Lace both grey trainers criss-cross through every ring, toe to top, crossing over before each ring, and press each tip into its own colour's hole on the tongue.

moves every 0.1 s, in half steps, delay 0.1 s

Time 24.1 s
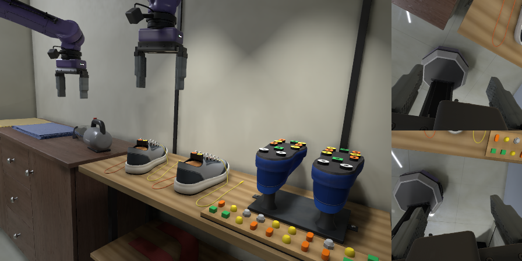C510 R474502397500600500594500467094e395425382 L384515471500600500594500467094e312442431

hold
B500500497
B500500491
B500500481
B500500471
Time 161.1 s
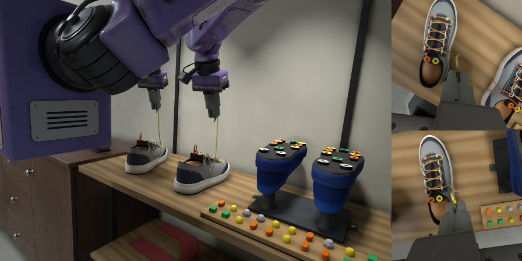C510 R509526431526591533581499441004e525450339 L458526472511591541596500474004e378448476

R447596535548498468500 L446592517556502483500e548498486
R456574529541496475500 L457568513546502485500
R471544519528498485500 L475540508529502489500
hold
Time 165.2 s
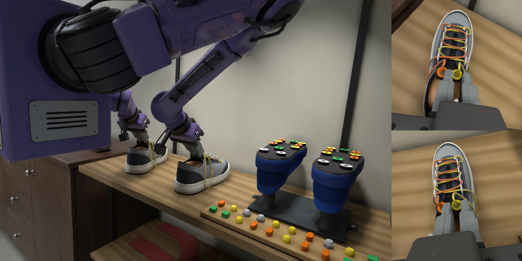C510 R501552437541570558582500442013e527460362 L449552476520571568596500472013e392453475

R500496500498500502500 L500496498498500500500
R497488494489500508500 L499486494488500504500
R494474491478500516500 L496474490475500508500
R489456483467500523500 L493456483461500512500
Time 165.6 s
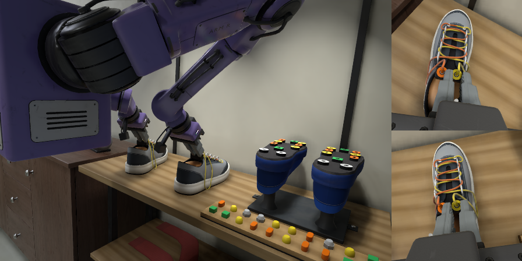C510 R501551436539573556581500442013e526458360 L449551475519573566596500473013e389452475

R480438477462500526540 L490438475455500513540e403484515
R469418470462500528540e477442441 L484418464454500513540e400482508
R460402466462500528540e476450439 L479404455455500513539e403478501
R456392462466498528517e478458441 L476394449457500511500e411476490
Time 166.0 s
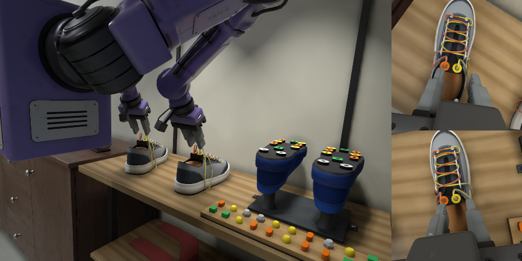C510 R498541433529587540581500442052e523449351 L447541471513587547596500473053e374449477

R453390461468498525500e478462449 L473392447463500510500e423476484
R456406464475498520500e480470463 L474404453469500509500e439480485
R465426473480500513500e484478476 L478426463477500508500e457486486
R477454483487500508500e490488487 L486454478
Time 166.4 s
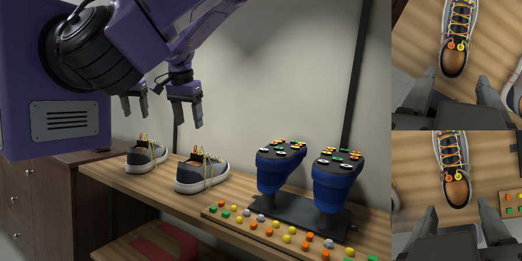C510 R491525427517595526582501442060e520443344 L443525463509595529596499473060e363445475

Re495494495
hold
hold
hold
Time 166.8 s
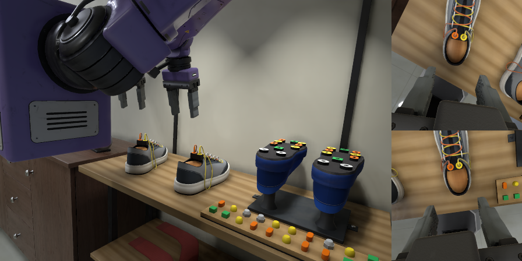C510 R489521426515597522582500442060e519443343 L442521461507597525596500473060e361445474

hold
hold
hold
hold
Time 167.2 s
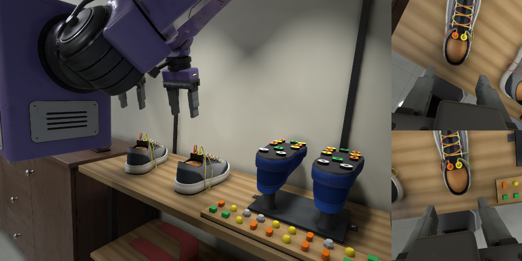C510 R489521426515597521582500442060e519443343 L442521461507597525596500473060e361445474

hold
hold
hold
hold
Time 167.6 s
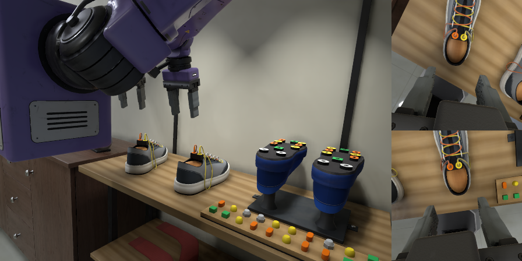C510 R489521426515597521582500442060e519443343 L442521461507597525596500473060e361445474

done
